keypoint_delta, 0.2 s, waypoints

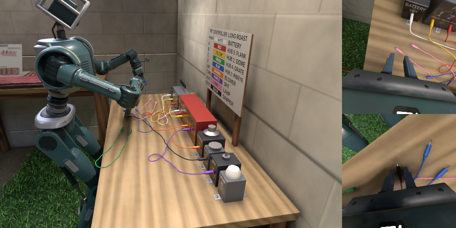R -255 555 1269, -32 95 6, 16 -1 99, 26. L -173 448 1568, 41 91 6, 17 -1 -99, 26. Base. Camera 579, 0 40 92, 100 -1 0

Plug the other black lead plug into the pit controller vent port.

R500506500500500500500500500 B500500500
